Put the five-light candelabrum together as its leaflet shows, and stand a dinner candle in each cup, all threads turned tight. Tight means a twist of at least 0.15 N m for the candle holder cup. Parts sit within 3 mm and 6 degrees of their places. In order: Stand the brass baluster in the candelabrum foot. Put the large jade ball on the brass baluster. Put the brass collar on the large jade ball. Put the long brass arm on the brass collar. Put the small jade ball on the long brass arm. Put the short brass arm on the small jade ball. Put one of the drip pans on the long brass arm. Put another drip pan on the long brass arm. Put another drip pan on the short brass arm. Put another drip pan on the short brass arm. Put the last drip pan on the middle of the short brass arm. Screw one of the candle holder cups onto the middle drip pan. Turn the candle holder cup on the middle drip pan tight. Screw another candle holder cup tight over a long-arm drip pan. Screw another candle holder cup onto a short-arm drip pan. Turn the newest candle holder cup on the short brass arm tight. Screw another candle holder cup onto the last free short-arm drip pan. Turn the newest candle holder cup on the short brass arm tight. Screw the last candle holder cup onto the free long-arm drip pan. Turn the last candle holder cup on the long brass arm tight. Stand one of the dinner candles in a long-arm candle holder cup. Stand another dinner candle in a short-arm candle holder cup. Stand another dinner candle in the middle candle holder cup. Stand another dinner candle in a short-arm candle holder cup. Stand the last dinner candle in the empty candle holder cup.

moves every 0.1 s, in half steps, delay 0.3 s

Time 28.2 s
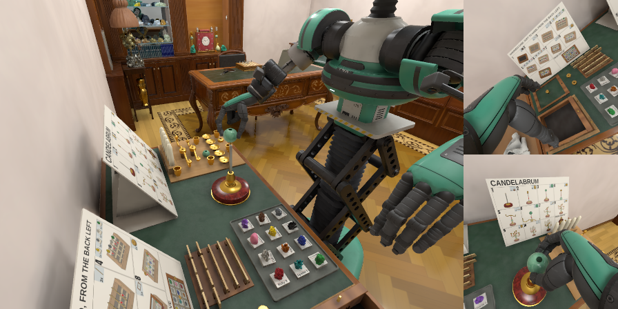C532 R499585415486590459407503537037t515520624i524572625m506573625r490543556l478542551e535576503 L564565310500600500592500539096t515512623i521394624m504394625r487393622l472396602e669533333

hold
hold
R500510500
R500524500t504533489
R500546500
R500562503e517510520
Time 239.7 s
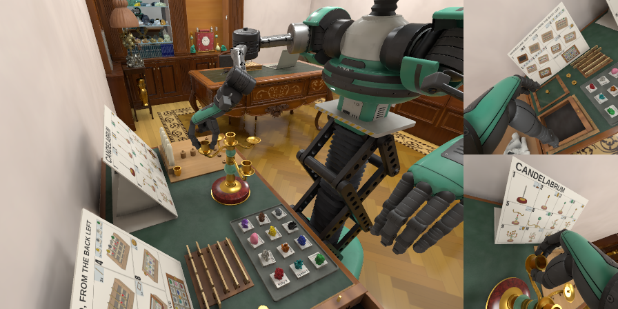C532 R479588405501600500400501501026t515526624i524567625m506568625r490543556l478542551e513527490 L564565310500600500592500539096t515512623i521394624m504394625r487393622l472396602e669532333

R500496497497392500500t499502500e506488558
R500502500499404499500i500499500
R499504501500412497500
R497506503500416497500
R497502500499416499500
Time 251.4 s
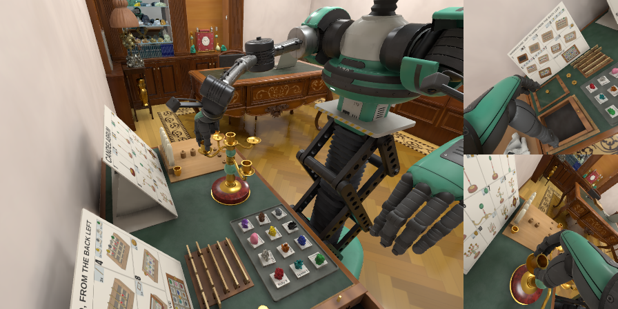C532 R479589405500600500469500595019t510531623i525563625m507567625r490543556l478542551e525532457 L563565310500600500592500539096t515512623i521394624m504394625r487393622l472396602e669532333

R501498501t502506499i499497499m501497499
Rt499500499i500500499m501501500
R501496501t499499499i500501499m501502500
Rt500499500i500501500m501502500
R500494500t500499500i500501500m500503500
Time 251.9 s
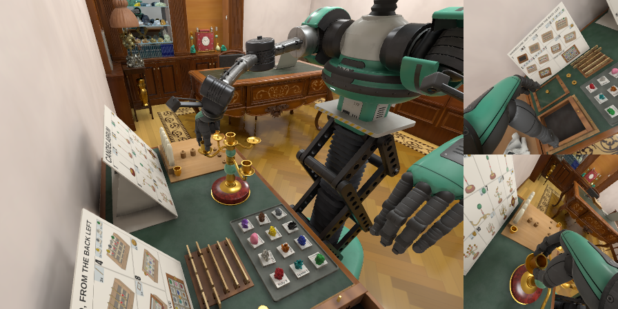C532 R479588406500600500469500595022t511529624i525565625m506567625r490543556l478542551e525532457 L564565310500600500592500539096t515512623i521394624m504394625r487393622l472396602e669532333

Rt501494500i499505500m500506500r500499501l500499501
R500494500t503489500i499510500m500508500r500500503l500500503
R499490501t503492501i499508500m500505500r500499504l500499504
R499468504t503496501i499504500m499501500r500499503l501498506
R500448511500494500500r500497504e481452521
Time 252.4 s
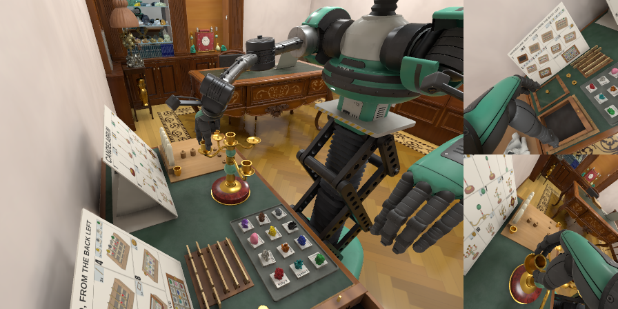C532 R479588406500600499469501595036t512522623i525571625m507574625r490543557l478541552e525532457 L564565310500600500592500539096t515512623i521394624m504394625r487393622l472396602e669532333

R499456531500474500500r500498504l501500502e462444562
R499480554501452499500r500498503l501500502e453456601
R502506574500436497500r500500502
R501520585500428497500r500500502
R503532589500424497500
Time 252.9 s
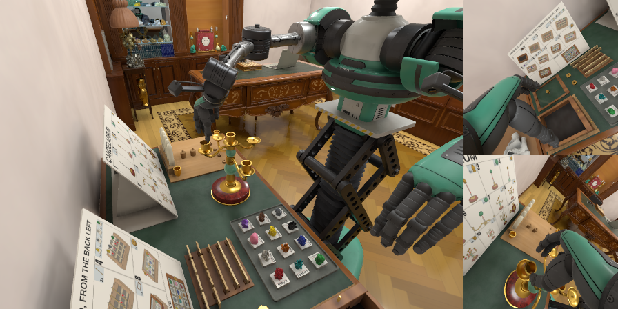C532 R479580411500600500454500589042t514518624i524576625m506575625r490540564l479540558e518523468 L564565310500600500592500539096t515512623i521394624m504394625r487393622l472396602e669532333

R504532588501422499500
R504532585501422499500r500501501e509492650
R504532585500422497500e523494645
R504532588499422499500e540498648
R504536591499422499500
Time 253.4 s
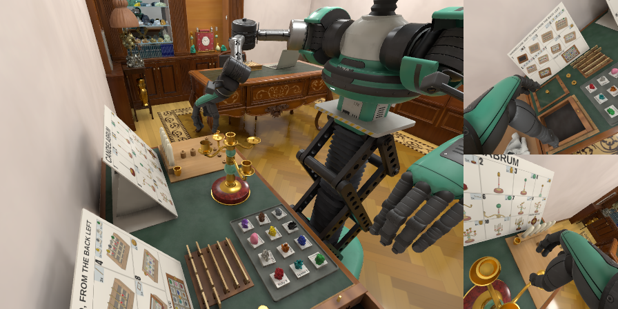C532 R479586433500600500409500541042t514518624i524576625m506575625r490540566l479540559e514521505 L564565310500600500592500539096t515512623i521394624m504394625r487393622l472396602e669532333

R503534592499422499500
R503538592500422497500
R503538586500420497500
R503536581499420499500
R500532572499426499500
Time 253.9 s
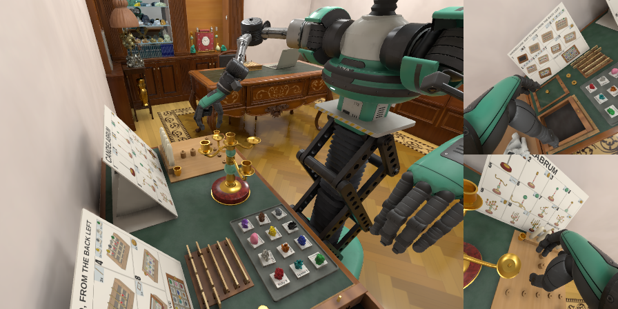C532 R480595456501600501404501473042t515518624i524576625m506575625r490540566l479540559e529523541 L564565310500600500592500539096t515512623i521394624m504394625r487393622l472396602e669532333

R499528565499436499500
R499526559499440499500
R500528561500442500500
R500530561500442500500
R502530562499442499500
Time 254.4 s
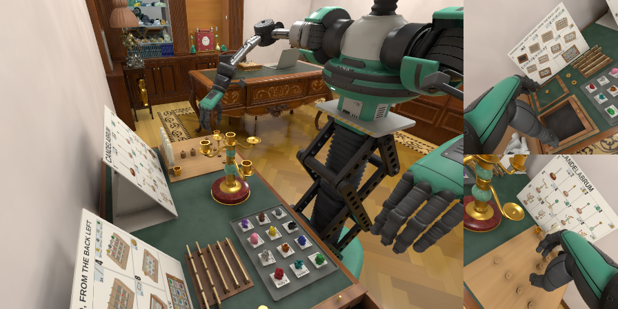C532 R481603474501600501437502423042t515518624i524576625m506575625r490540566l479540559e543525555 L564565310500600500592500539096t515512623i521394624m504394625r487393622l472396602e669532333

R502534571499436499500
R501536579497432500500
R501542588497426500500
R501546593497422500500e460508470
R500550595499422499500
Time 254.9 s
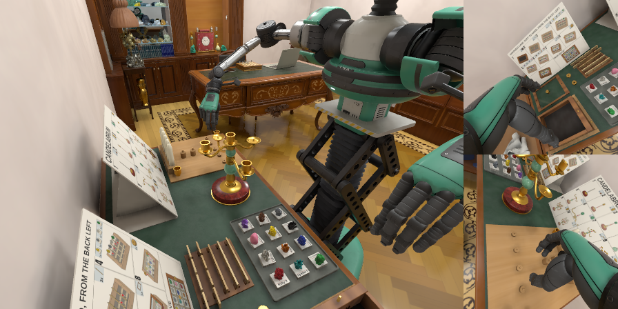C532 R481612492501600501484502401042t515518624i524576625m506575625r490540566l479540559e544527555 L564565310500600500592500539096t515512623i521394624m504394625r487393622l472396602e669532333

R497546592499424499500
R502538574499438499500
R502524548500456500500
R502512526501476501500
hold
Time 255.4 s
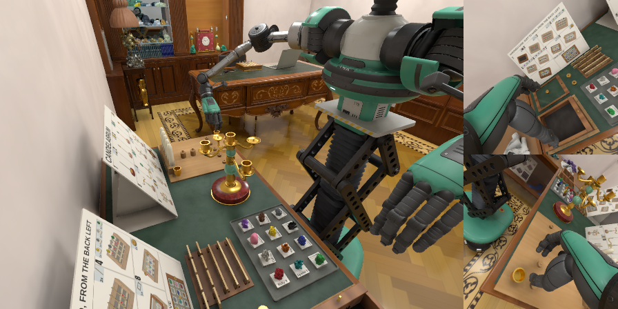C532 R481623514501600500546499411042t515518624i524576625m506575625r490540566l479540559e534531547 L564565310500600500592500539096t515512623i521394624m504394625r487393622l472396602e669532333

hold
hold
R501524501
R503546503
R503554503
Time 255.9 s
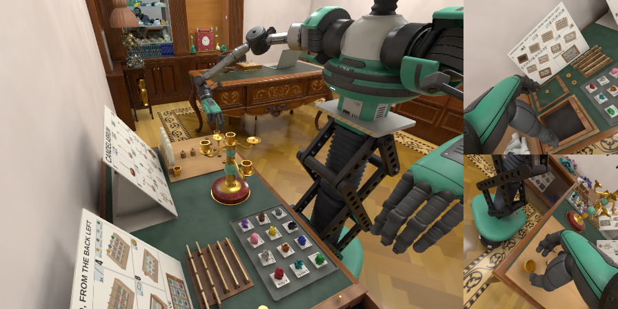C532 R481625517500600500555500417042t515518624i524576625m506575625r490540566l479540559e533532545 L564565310500600500592500539096t515512623i521394624m504394625r487393622l472396602e669532333

R499544501
R500528500
R500510500500500500500
hold
R500498500
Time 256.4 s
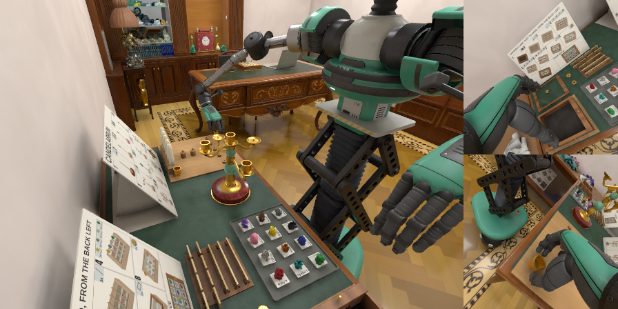C532 R482636518500600501555501417042t515518624i524576625m506575625r490540566l479540559e530538540 L564565310500600500592500539096t515512623i521394624m504394625r487393622l472396602e669532333

Rt500503500i500498500m500497500
Rt500509500i500492500m500491500
Rt501502500i500498501m500498500
Rt501512497i499495499m500494498r500500499l500500499
Rt500502500i500498500m500497500r500499500l500499500
Rt500503500i500495500m500496500r500499500
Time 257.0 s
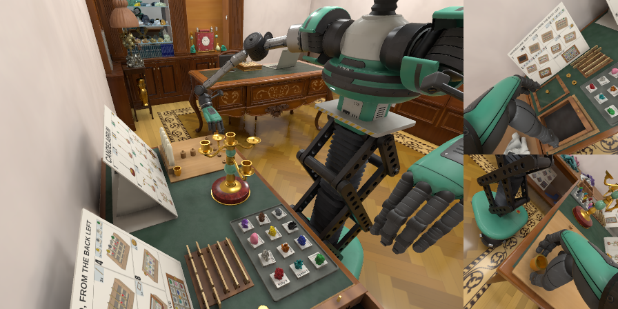C532 R482636518500600501555500417032t515523625i524571625m506570626r490540566l479540559e530538540 L564565310500600500592500539096t515512623i521394624m504394625r487393622l472396602e669532333

Rt500495501m500497501
Rt500502500i500499500m500498500r500501500
Rt502519495i499492498m500491497r500501498l500501499
Rt503534487i498484495m500485493r500500497l501500497
R501496499t503532486i498484494m499484492r500500497l501501497
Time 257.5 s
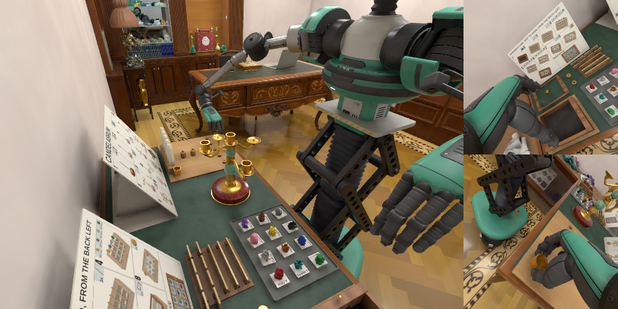C532 R482636518500600501555500417026t515525624i524567625m506566625r490539566l479539559e530538540 L564565310500600500592500539096t515512623i521394624m504394625r487393622l472396602e669532333

R503474494500498500500t502527490i498485495m499485493r500500497
R505448485500494500500t501522492i498487496m500488495r500500497l501500498
R516438456500482500500t501519494i498490497m501490496r500500497l500500498
R531442426500468500500t500515495i498492498m500492497r500500497l500500498
R537444406500460500500t500512497i499494499m500493498r500500497l500500498
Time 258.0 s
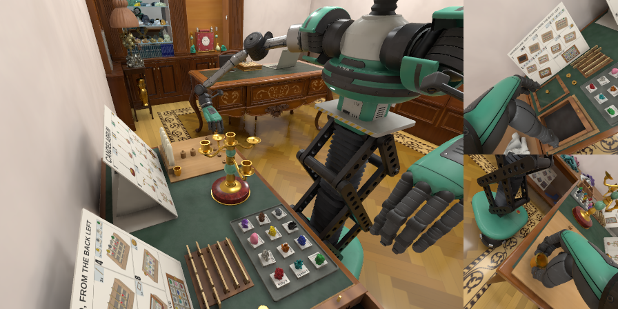C532 R482633517500600501556500417020t516530624i524565625m505564625r490540562l479540556e531535543 L564565310500600500592500539096t515512623i521394624m504394625r487393622l472396602e669532333

R537444403500460500500t500510498i499495499m500494499r500501497l500501498
R538446402499460499500t500508498i499495499m500495499l500501498
R540448403499460499500t500507498i499496499m500496498e474482473
R538446402499458499500t500506498i499497499m500497498r499501499l500501499
R538446402500458500500t500505499m500497499r499502500l500501500
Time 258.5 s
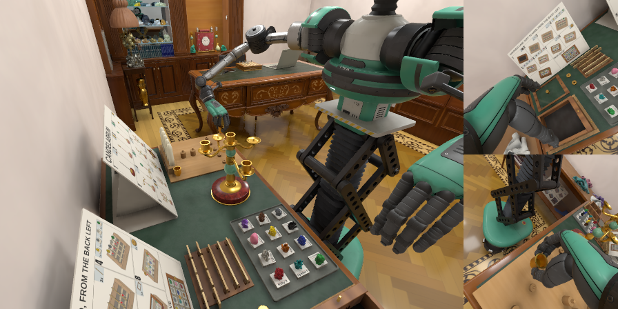C532 R490618497499600500577501436021t515529624i524566625m506565626r490540558l479540553e531530543 L564565310500600500592500539096t515512623i521394624m504394625r487393622l472396602e669532333

R538446402500460500500t500508499m500496499
R538446402500460500500t501512497i499494499m500494498
R538446402500460497500t501513496m500493497r500501499e462482431
R538446402499460499500t500511497m500494498l500500499e462478423
R538446402499460499500t500509498i500496499m500495499
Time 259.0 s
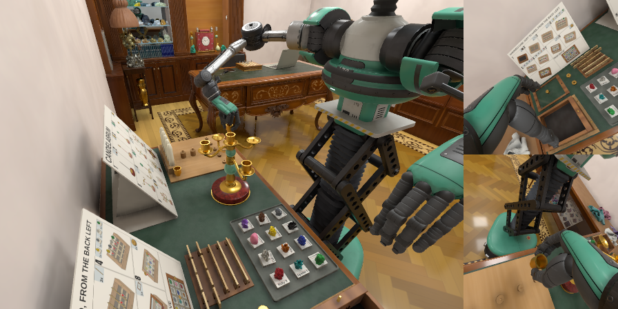C532 R500604472499600500595501468022t515528624i523566625m506565625r490542557l478542552e523526533 L564565310500600500592500539096t515512623i521394624m504394625r487393622l472396602e669532333

R538448402500458500500t500508498m500495498
R538448402500458500500t500507498
R538446402499460499500t500506499i499497499m500496499e481478399
R537448403499460499500m500497499e488476395
R536450407500462500500t500507498l501500501e495480394
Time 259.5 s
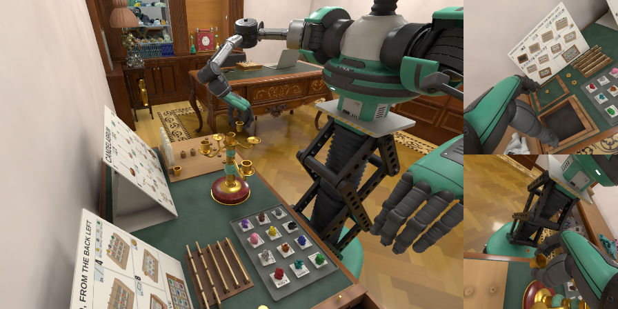C532 R510591446500600500600500505022t515528624i524566625m506565625r490543556l478542551e515521511 L564565310500600500592500539096t515512623i521394624m504394625r487393622l472396602e669532333

R530460427500470500500e500488414
R521470449500480500500
R509484475497490500500t500508498m500496498r500500501
Rt501511498i499495499m500494498
R499500501500500500500t501513497i499494498r500500499
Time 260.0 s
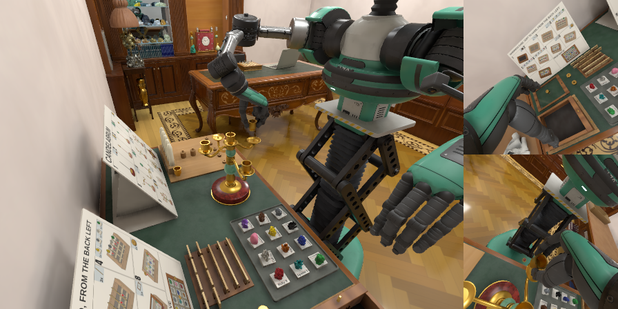C532 R518579424500600500594500535022t515528624i524566625m506565625r490543556l478542552e514517489 L564565310500600500592500539096t515512623i521394624m504394625r487393622l472396602e669532333

Rm500493498l500500499
Rt501511497
R500502500t500510498i500495499m500494498
R499520501t500509498i500496499m499495498
R497538500
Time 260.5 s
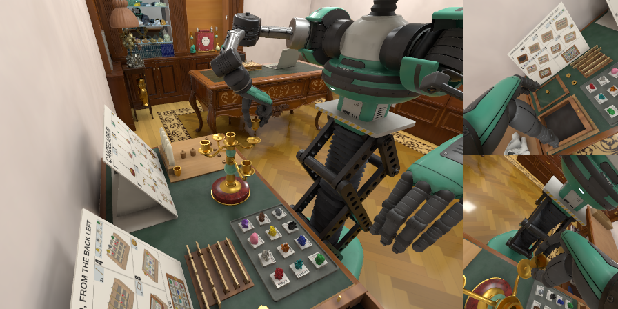C532 R519578422500600500592500538021t515528624i523565625m506564625r490543556l478542551e514517487 L564565310500600500592500539096t515512623i521394624m504394625r487393622l472396602e669532333

R497544500t500508498i499497499m500496498
R499536499t500507498
R500526500499500501500e500506497
R500520500t500508498
Rt501511497i499496499m500495498
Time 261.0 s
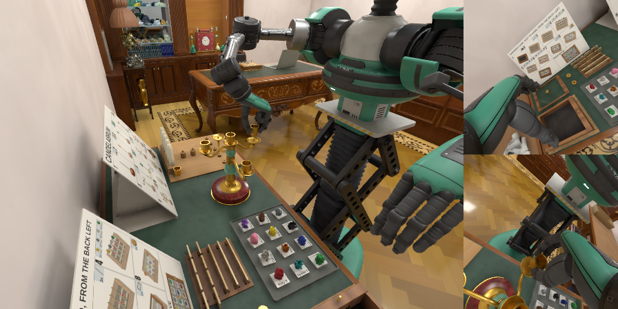C532 R518585422501600500593499538022t515528624i524565625m506564625r490543556l478542551e514521487 L564565310500600500592500539096t515512623i521394624m504394625r487393622l472396602e669532333

R500504500t501512497i499494499m500494498
Rt501514496m500493498
Rt501515496i499493499
R500502500500504500500t501514496i499494498
R499500501500522500500t501513497
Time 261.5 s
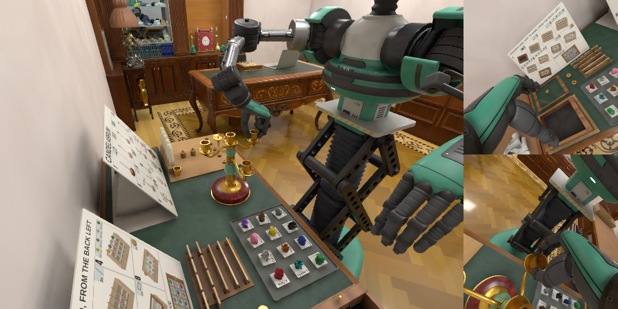C532 R518588421500600499593500538021t515528624i524565625m506564625r490543556l478542551e514521486 L564565310500600500592500539096t515512623i521394624m504394625r487393622l472396602e669532333

R499500501500548500500t501512497i499495498m499494498
R499500501500578500500t501511497i499495499e496498562
R499500501500602500500
R497500503499612501500e505490601
R500500503499614501500
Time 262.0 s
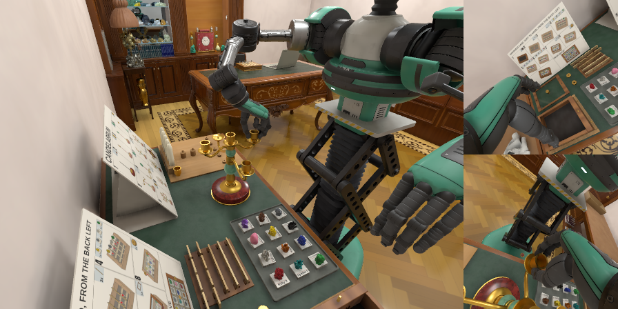C532 R518588421500600500600500508021t515529624i524565625m506564625r490543556l478542551e513522493 L564565310500600500592500539096t515512623i521394624m504394625r487393622l472396602e669532333

R500500503499616501500e520480598
R500500503499614499500
R500498503499602499500e524464571
R503500503500590500500e522446543
R503500503500582503500
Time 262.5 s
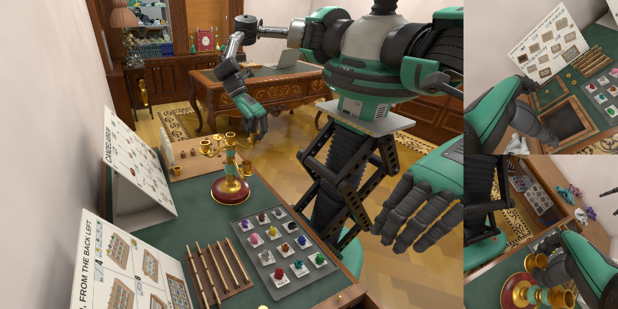C532 R518588422500600500561500421021t515529624i524566625m505564625r490543556l478542551e517518517 L564565310500600500592500539096t515512623i521394624m504394625r487393622l472396602e669532333

R503500503500572503500e516432502
R503500503500564500500e511452500
R503500503501560499500e504494507
R504502501500566500500e497540517
R504500501501578501500e490572513
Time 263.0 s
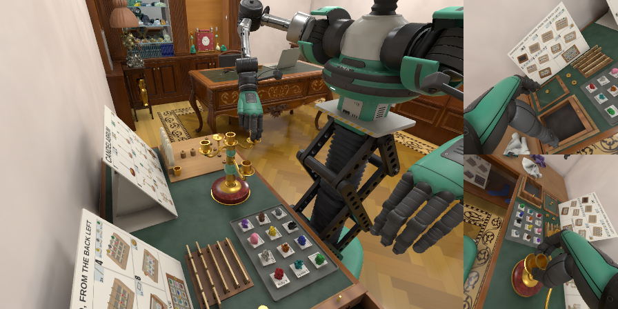C532 R518588422500600499497499400021t515529624i524566625m505565625r490543556l478542551e521504523 L564565310500600500592500539096t515512623i521394624m504394625r487393622l472396602e669532333

R504500501501592501500
R503500500501604501500t503509498
R504498499501612504500
R504500499503616503500e469518391
R504500499501616501500
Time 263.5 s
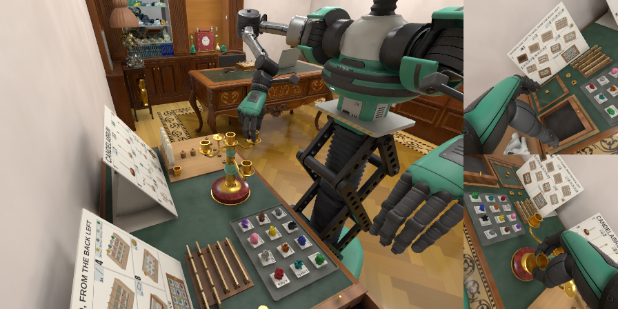C532 R519588422502600499432501427021t515529624i524566625m505565625r490543556l478542551e518515521 L564565310500600500592500539096t515512623i521394624m504394625r487393622l472396602e669532333

R503498497501616501500e485522381
R503500497503614500500e495510383
R503500497504614501500e506474383
R503500497504608501500e515450397
R503498497504572501500
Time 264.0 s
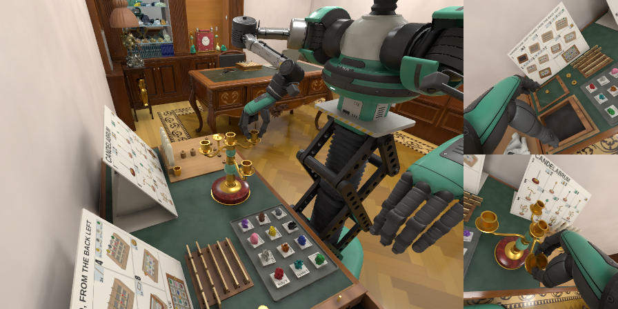C532 R519588422502600498402502518021t515529624i524566625m505565625r490543556l478542551e513520495 L564565310500600500592500539096t515512623i521394624m504394625r487393622l472396602e669532333

Re506486472
hold
R503498500500500500500
hold
hold
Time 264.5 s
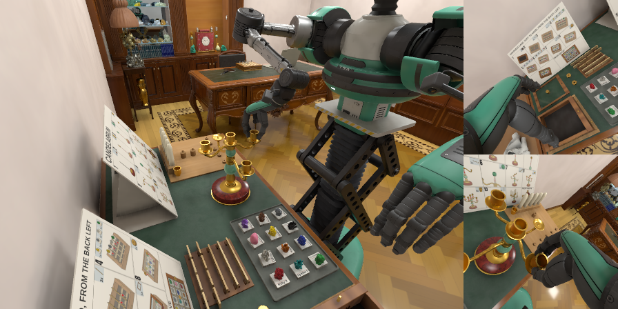C532 R519589422500600499424501565021t516529624i524566625m505565625r490543556l478542551e515513481 L564566310500600500592500539096t515512623i521394624m504394625r487393622l472396602e669533333

R500498497501492499500t500507499i499495499m501495499
R499496499501484499500t500502500i500498500m500498500
R499496499500464500500t500499500i500501500m500501500
R499498499500440500500t500499500i500501500
R499498499500410500500t500498499i500502499m500502499e498470558
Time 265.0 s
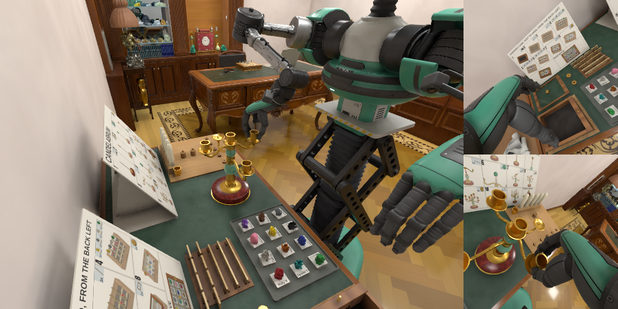C532 R519588422501600499421501561022t516529624i524567626m506566626r490543556l478542551e515513482 L564565310500600500592500539096t515512623i521394624m504394625r487393622l472396602e669533333

R500498500500390500500i500502500
R501498501499378501500m500501500e504468608
R503502503499374499500
R501498504499374499500m500501500e522488623
R500498503499378499500t500499501r500499504l500499503
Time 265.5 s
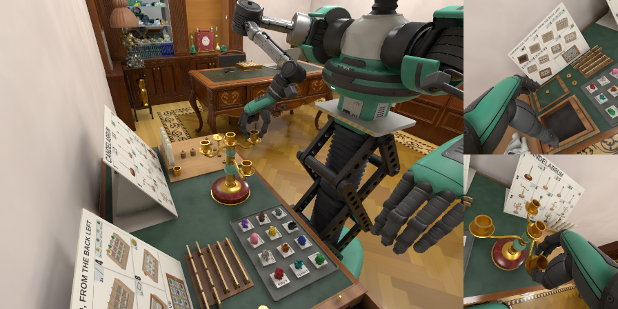C532 R519588421501600500401501487027t516526624i524569626m505568625r490543556l478542551e515507498 L564565310500600500592500539096t515512623i521394624m504394625r487393622l472396602e669531333

R500498503497394500500e527484577
R500498500497410500500r500499503
R499498501499420499500m501500500r500500502l501498503e518450505
R497500500499430499500r500500502l501498503
R494498500499440501500t499500500e504480493
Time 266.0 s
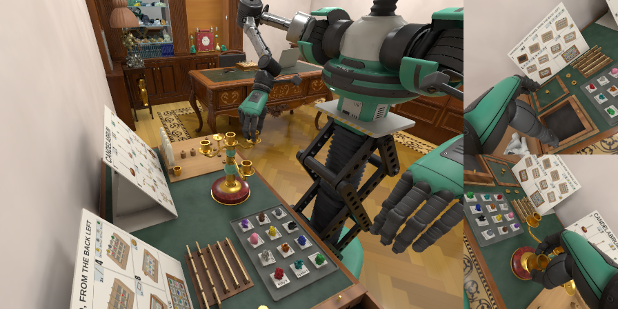C532 R519588422501600500456500410029t516525624i524570626m505569625r490542559l478541554e520503520 L564565310500600500592500539096t515512623i521394624m504394625r487393622l472396602e669532333

R496500499499446501500r500500502l500500502e491542517
R497498500500446500500r500500502e485578528
R499498501500442500500r500500502l501500502e485588522
R500498500500428500500r500500502l501500502e484600507 Le500502500
R500500500500414500500e482596484
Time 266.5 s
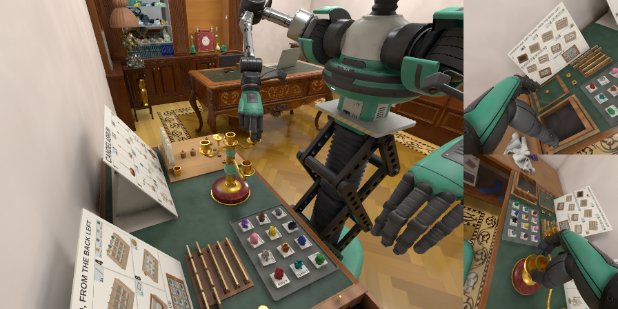C532 R518587421500600500507500400030t515525625i524570626m506569625r490542563l478539557e520504521 L564565310500600500592500539096t515512623i521394624m504394625r487393622l472396602e669532333

R497500500499400499500r500499501
R497500500499386499500
R499500499500376500500r500499501e476522398
R500500497500374500500
R500500497500374500500e491502387
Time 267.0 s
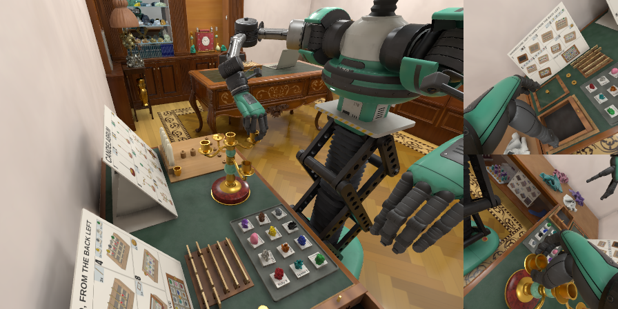C532 R518588422500600499575500434029t515525625i524569626m506569625r490541565l479539559e516523515 L564565310500600500592500539096t515512623i521394624m504394625r487393622l472396602e669532333

R501502499501374501500e498490385
R500500500501400501500
R499498499503448503500
R497500503503484503500
R497500503
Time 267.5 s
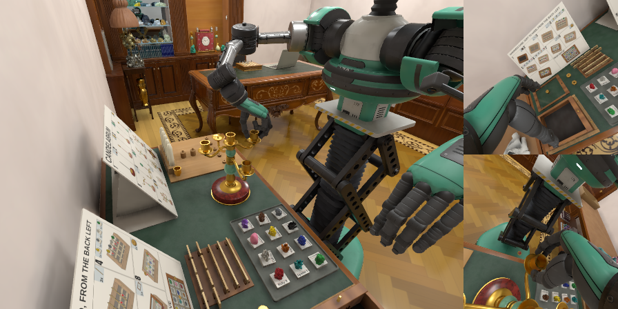C532 R519588421501600498595499532029t515525624i524569626m506569625r490541566l479539559e513524489 L564565310500600500592500539096t515512623i521394624m504394625r487393622l472396602e669532333

hold
R499500501499506501500t500501500i500498500m500498500e500492508
R499500501500518500500t501505499i500497499m500498499e498492513
R500498503500546500500t500503500i500497500m500498500
R500500503500582500500t500502500i500498500m500499500
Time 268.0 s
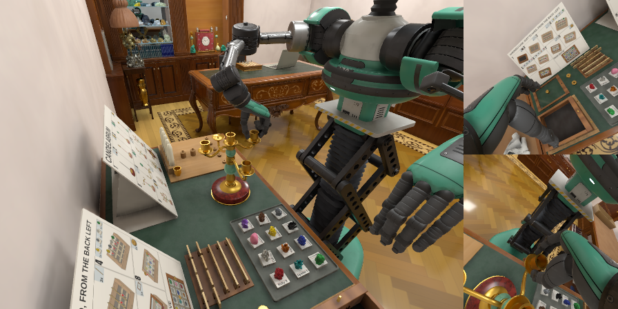C532 R518588422500600499593500537029t515525624i524569626m506569625r490541566l479539559e514524487 L564565310500600500592500539096t515512623i521394624m504394625r487393622l472396602e669532333

R499498504500606500500t501506498i499496499m500497499r500500499l500500499e501498596
R499498504500616500500t502512497i499494498m500495498r500500497l500500497
R500498503499618501500t501511497m500494498l501500497e515486608
R501498501499618501500i499494499m499493498r500500497
R501498501500614500500r500500497l501501497e525474590
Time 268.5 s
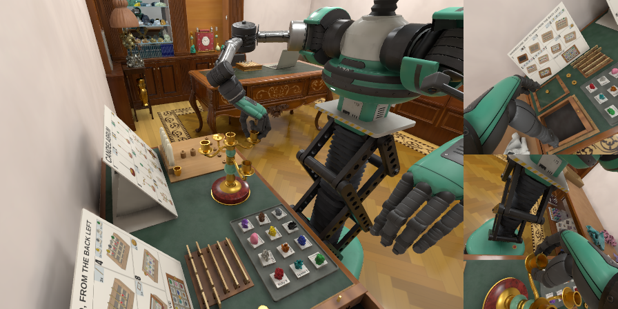C532 R518588422500600500595500469022t515529624i524566625m506568625r490541564l479539558e514523504 L564565310500600500592500539096t515512623i521394624m504394625r487393622l472396602e669532333

R500498500500604500500e524460568
R500498500499594501500m500493498r500500497l500500498e520446544
R500498500499582501500i499494498r500501497l500500498
R500498500499572501500e513446507
R501500501499566501500
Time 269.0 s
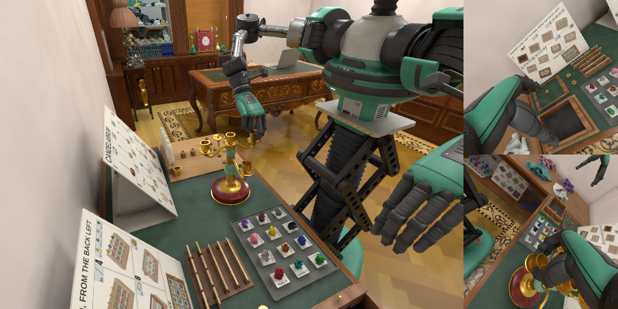C532 R518588422500600500530500405021t515530624i524566625m506567625r490540560l479540554e519515523 L564565310500600500592500539096t515512623i521394624m504394625r487393622l472396602e669532333

R501500501500566500500m500494498r499501498l500501499e504474496
R501498501500572500500
R500498500500576500500
R500500500500582500500r500501499l500501499e486516471
R500498500501596501500
